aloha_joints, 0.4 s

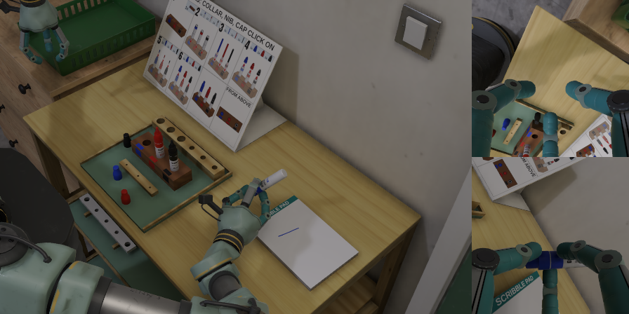R joints 71 56 -116 111 -44 -54 -145, 576 -195 115, 88 46 -8, 46 -81 37, 22, tips 0 -20 145, 15 8 145, -18 10 146. L joints 96 69 -84 106 -129 125 53, 436 406 219, 0 0 -100, 51 86 0, 40, tips 0 28 147, 24 -14 146, -24 -14 147. Torso joints 361. Base. Camera -2 -765 1065, 47 51 -72, 74 -67 1
[1.670, 1.208, -1.462, 1.853, -2.249, 2.182, 0.921, 0.28, 0.000, 0.028, 0.147, 0.024, -0.014, 0.146, -0.024, -0.014, 0.147, 1.237, 0.970, -2.017, 1.942, -0.772, -0.943, -2.527, 0.16, 0.000, -0.020, 0.145, 0.015, 0.008, 0.145, -0.018, 0.010, 0.146, 0.361, 0.000, 0.000, 0.000]

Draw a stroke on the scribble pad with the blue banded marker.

[1.671, 1.208, -1.462, 1.853, -2.249, 2.183, 0.920, 0.28, 0.000, 0.028, 0.147, 0.024, -0.014, 0.146, -0.024, -0.014, 0.147, 1.056, 0.795, -1.719, 2.137, -0.352, -1.228, -2.245, 0.05, -0.001, -0.014, 0.142, 0.011, 0.008, 0.144, -0.007, 0.001, 0.140, 0.361, 0.000, 0.000, 0.000]
